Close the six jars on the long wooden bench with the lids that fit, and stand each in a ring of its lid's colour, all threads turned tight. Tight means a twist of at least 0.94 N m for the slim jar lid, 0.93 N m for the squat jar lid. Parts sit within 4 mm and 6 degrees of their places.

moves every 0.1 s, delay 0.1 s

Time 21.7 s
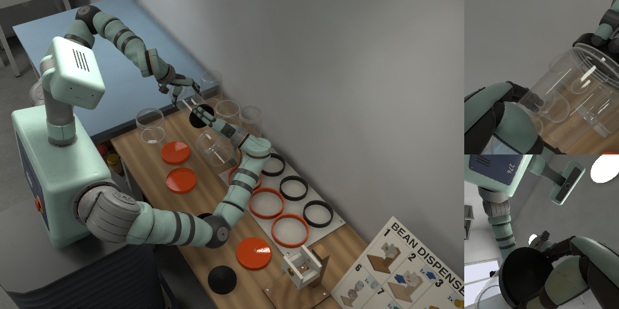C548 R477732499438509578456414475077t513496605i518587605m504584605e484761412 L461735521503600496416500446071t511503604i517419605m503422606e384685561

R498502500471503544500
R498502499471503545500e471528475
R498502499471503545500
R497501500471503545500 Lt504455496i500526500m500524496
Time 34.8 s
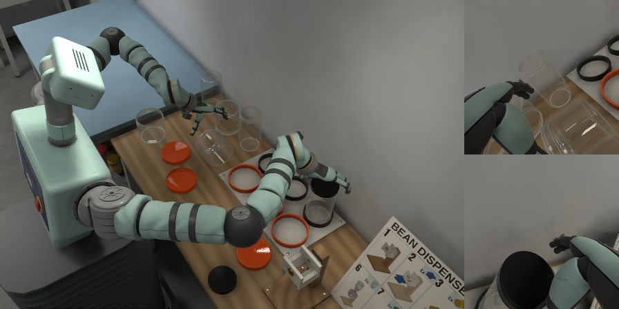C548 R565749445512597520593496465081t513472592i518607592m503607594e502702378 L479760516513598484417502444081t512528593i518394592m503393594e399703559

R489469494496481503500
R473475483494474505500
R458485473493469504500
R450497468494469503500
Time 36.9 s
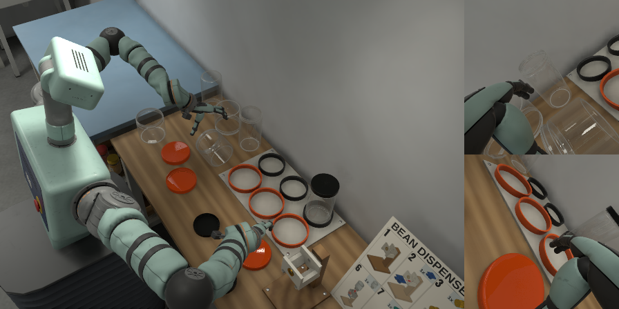C548 R514780413500600500559500581081t513472592i518607592m503607594e477695337 L479760516513598484417502444081t512528593i518394592m503393594e399703559

R499513501 L502522496
R499518500499500500500 L504530495
R499518500 L504532495
R499516500 L502529496
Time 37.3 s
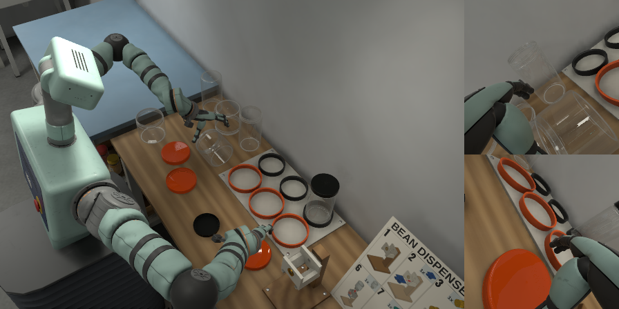C548 R515786413500600500559500581081t513472592i518607592m503607594e479699339 L480770514513598484417502444081t512528593i518394592m503393594e402710558

R499511500e506507504 L501520497
R498506500e505503504 L500511497
R498502500 L499504499
hold
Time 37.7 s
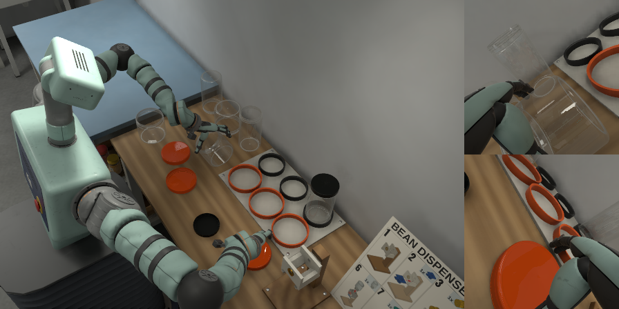C548 R515792413500600500559500581081t513472592i518607592m503607594e481702340 L482780513513598484417502444081t512528593i518394592m503393594e404717557

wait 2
Rt500503502i500497502m500497502 Lt500497502i500502502m500503502
Rt500505504i500494504m500495504 Lt501495503i500504503m500505504
Li500504503m500505504
Ri500495503m500494504 Lt500497502i500504503m500505503
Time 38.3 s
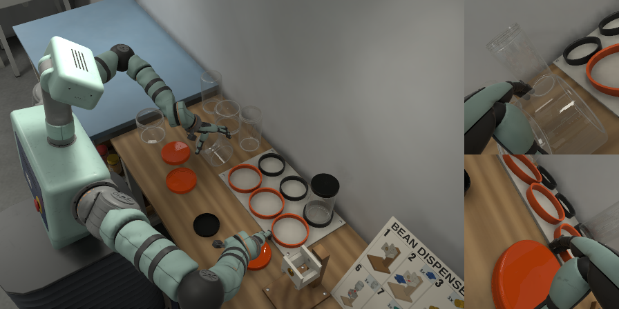C548 R515792413500600500559500581081t513474594i517605594m503606595e482702340 L482780512513598484417502444081t512526594i518395594m503396596e404717557

Ri500496503m500494504 Li500504503m500506503
Rt500501501m500494504 Lt500499501i500504503m500505503
Rt500502501i500497502m500495503 Lt500498501i500504503m500505503
Rt500503502i500496503m500495503 Lt500497502i500505503m500504503
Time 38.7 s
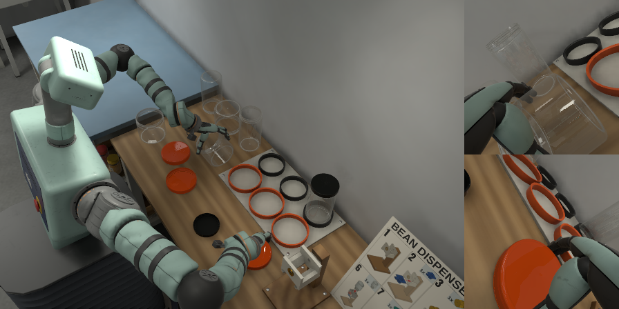C548 R515792413500600500559500581081t513477596i517599598m503600600e482702340 L482780512513598484417502444081t513522596i518400598m503402600e404717557

Rt500504502i500496503m500495503 Lt500496502i500505503m500501500
Rt500501500i501500500m500499500 Lt500498502i500505503m500499499
Rt500514505i500491503m500495501 Lt500495502i500504501m500503501
Rt501530508i499480505m500489501 Lt501480506i500514504m500510502
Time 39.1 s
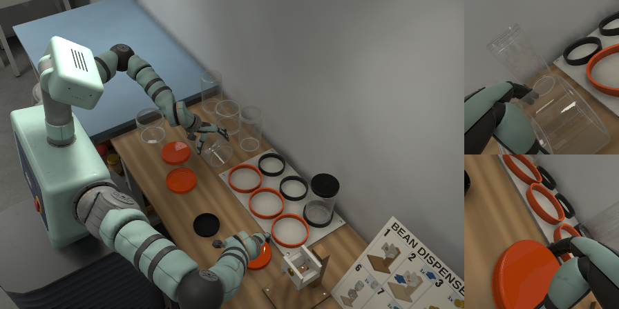C548 R515792413500600500559500581081t513479597i518598600m503596602e482702340 L482780512513598484417502444081t513519598i518404601m503404601e404717557

Rt503542507i499472505m500484502 Lt502464507i499524505m500516503
Rm501484502 Lt502460505i499528504m500516502
R499498500t502542505i499473505m501483502 Lt502460504i499529504m500517502
R499491501 L499494500t501460502i500529504m500517502
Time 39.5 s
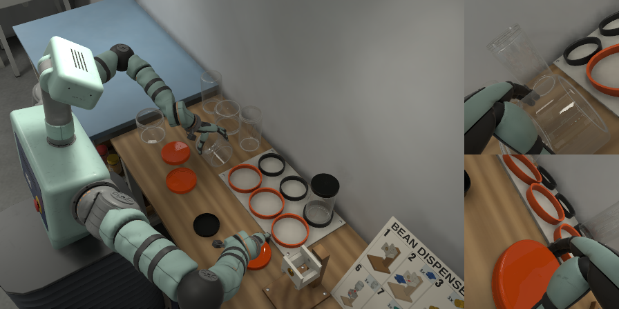C548 R514792413500600499559500581081t513482599i518594600m503594602e482702340 L481780513514598484417502444081t514514601i517408602m503408603e404717557

R500483502501498498500 L499488500t500460502
R503479506503489491500 L499481500502504501500e502483501
R506479510504480484500 L499476500506509503500
R506480514505475480500 L500478499509513504500
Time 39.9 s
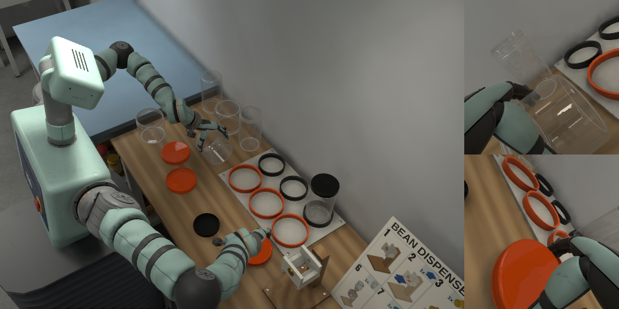C548 R516787414506600501552496585081t514483600i518595600m503594602e480699339 L482776512512598485416502446081t514513601i518408602m503408603e404713557

R506481516505473479500t499541504i499472505m501482502 L500482498510516504500
R504480519504473478500 L500485497511517505500
R501477521504474477500 L500486496511518505500
R499475522504475476500 L500485495511518504500t499463501i499530504m501518502
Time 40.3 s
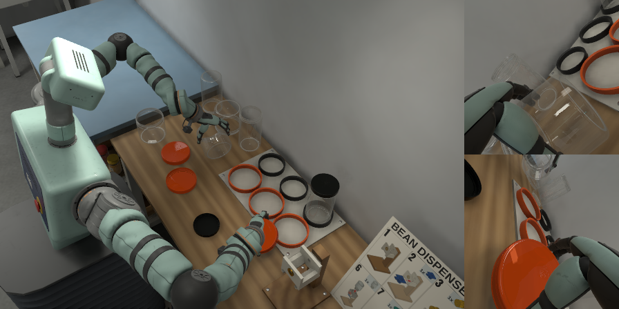C548 R520778422534593516511479597081t514483600i518595600m503595602e479699338 L482768512504600498406503467081t514512602i518407602m503408603e406706556

R498473523504475476500t498540504i499471505 L500484494511518504500
R496472523504475476500 L500483494511518504500
R494471524504476475500 L500482494511517504500
R493469525504476474500 L500482493511517504500
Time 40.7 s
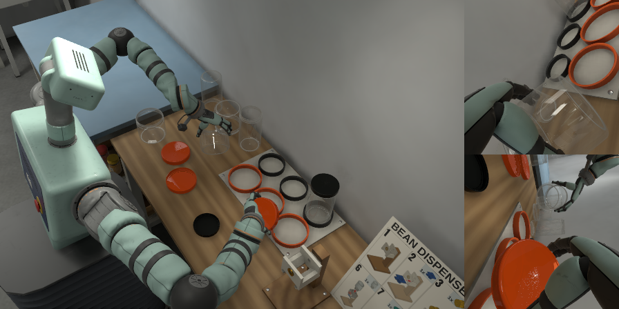C548 R520766433554575539465478591081t513483600i518595600m503595602e479702337 L482762510499599515400500495081t514511603i518407601m504407603e408700554

R492468525503476474500 L500481493511518504500t499464501i499532504m500520502
R491468525503477474500 L500481492511518503500
R490469524503477474500t499539504m502481502 L500482492511518503500
R490470523503478474500 L499483492511518503500
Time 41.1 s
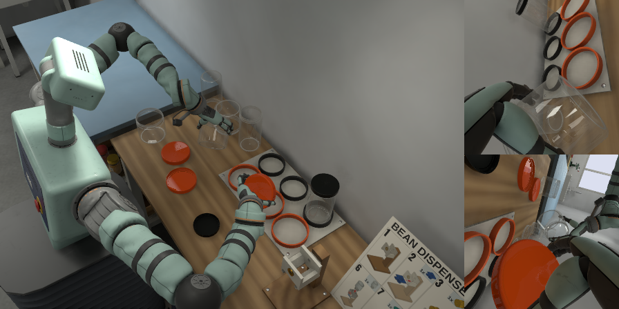C548 R517752445560549563430496571081t513483600i518595600m503595602e481703339 L483754507500595533403493522081t514511603i518407601m504407603e410694551

R489472522503478474500 L500483492511518503500
R488473521502478473500 L500484493511518503500t498465501i499533504m500521502
R489475520502479472500e511510511 L499485493510518503500
R489477519502479472500t500538504i498470505 L499486493510518503500e503491494
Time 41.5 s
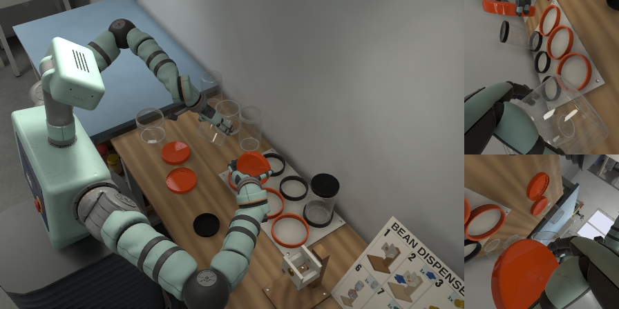C548 R512740455550523584414527544081t512483600i519595600m504595602e485705343 L484747504507588547413482545081t514511603i518407601m504407603e412689548

R489479518502479473500 L499487493511518503500
R489480517502479472500 L499487493511519502500
R489482517502480472500 L499490493510519502500
R490483517502481472500t501537504i497470505 L499490493510518502500t498466501
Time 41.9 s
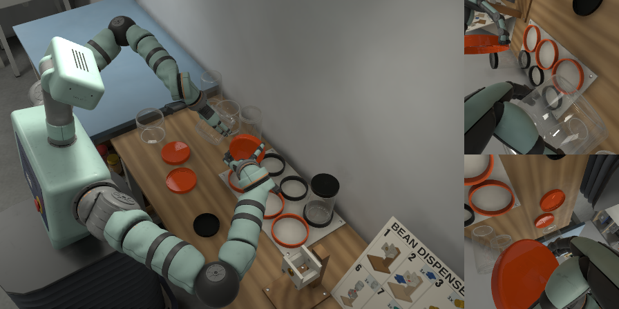C548 R507730463525504597423562518081t512483600i519595600m504595602e490708349 L484741501518580558430469564081t513511603i518407601m504407603e413685546

R490484516501480472500 L499491494511518502500
R491485515501480471500 L498491494511519502500
R492487515501481471500 L498491493510519502500
R493489514500482471500 L499492494510518501500
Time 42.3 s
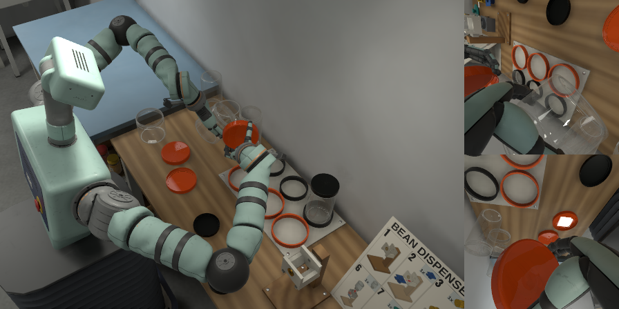C548 R503723471494497600454589500081t513483600i518595600m504595602e495708357 L485738499533570563451456575081t513511603i518407601m504407603e414684544

R495489513499482471500 L499493495510518501500t498467501i499534504
R497491511499482471500 L498494495510519501500
R498492510499483470500 L498494495511519501500
R499494508498483469500t501536504m501480502 L498494496511518501500
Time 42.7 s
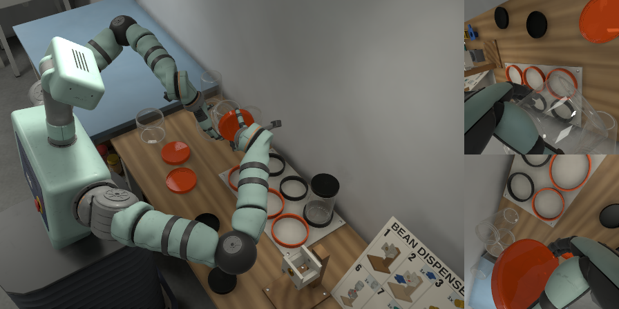C548 R500720476466506594499600493081t513483600i518595600m504595602e499705366 L486735496550562561475443578081t513511603i518407601m504407603e415683543

R501495505497483469500 L499495497510518501500
R503497502497484470500 L499496498510519501500t498468502m501522502
R504499500496485470500 L498496498510519501500
R504502499496487472500 L499496497509517500500
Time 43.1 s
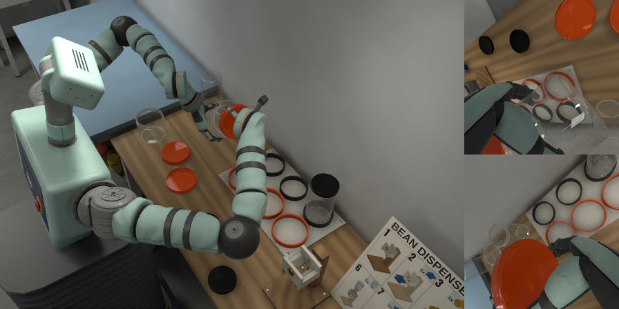C548 R501719478451530582546589495081t514483600i518595600m503595602e500700371 L486733494566553554498430572081t513511603i518407601m504407603e415684543

R503504499496490476500t499535504i498469505 L500496497507514500500
R498505503498494486500 L501496496504508500500
R495504507499498495500 L501495496502503500500t498468502
R496503505 L501496497
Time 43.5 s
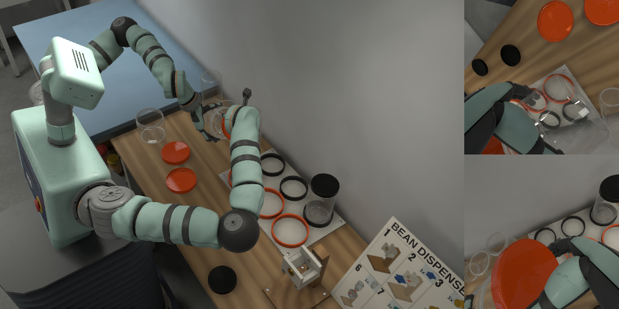C548 R502722478453550572573568501081t514483600i517595600m503595602e500697373 L487732492576548544512423563081t513512602i518407602m504407604e415685543

Rt498535504i499469505
hold
hold
Rt497534504
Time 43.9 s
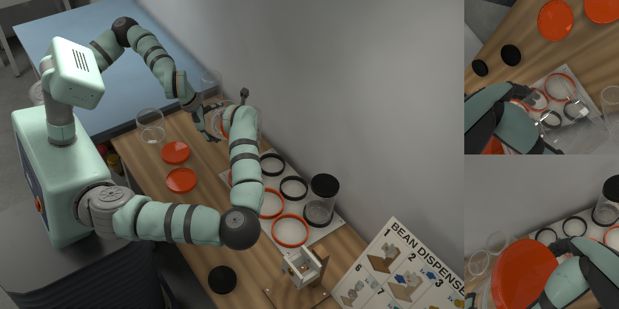C548 R502723479453551572574567501081t514483600i518595600m503595602e500697374 L488731492576548544513423562081t513512602i518407602m504407604e416684542

R498498500500500499500
L497499501
Ri498468505m502479502
hold
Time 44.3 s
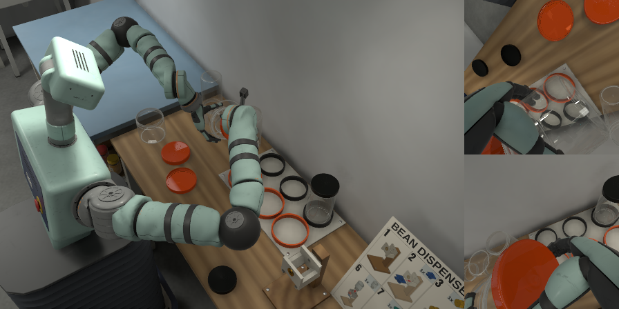C548 R502723479453551572574567501081t513483600i518595600m503595602e500697374 L487731492576548544513423562081t513512602i518407602m504407604e416684543

Lt499468502i499535504m500521502
hold
R498499500
R495500502500499500500t499533505m501479503
R491501503499498501500
R489502504499498501500
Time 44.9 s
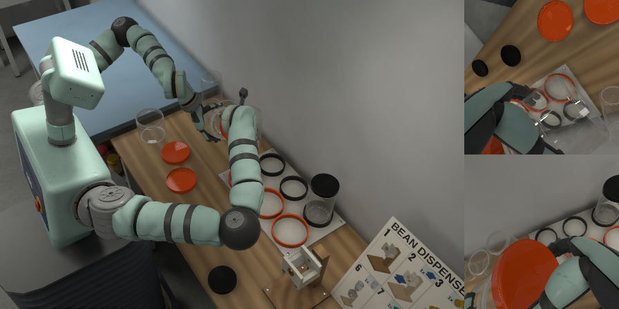C548 R501723480453551572574567501081t513483600i518595600m504595602e500697374 L487731492576548544513423562081t513512602i518408602m504407604e415684543

R489502504499498501500
R490502504
R490501504499498500500t499533506i498470505
R491501505
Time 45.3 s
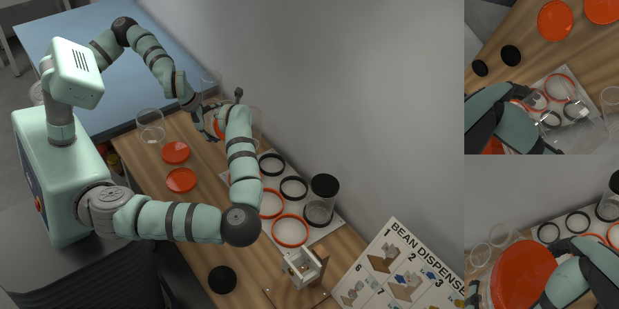C548 R497725481450551570573568502081t512481600i518593601m503593603e501697376 L487731492576548544513423562081t513512602i518408602m504408604e415684543

R493502506
R495503506
R495503506 L499498500
R495502505
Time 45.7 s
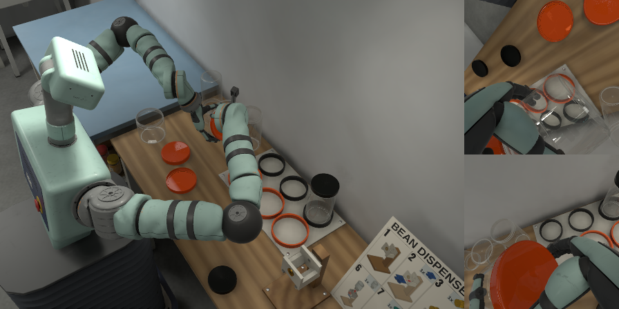C548 R495727483449552569573568502081t512481599i518593601m503593603e502698379 L487731492576548544513423562081t514512602i519408602m505408604e415684543

Lt499468502i498536503m498522501
Rt501534506i498471504m501482502
R496499501
hold
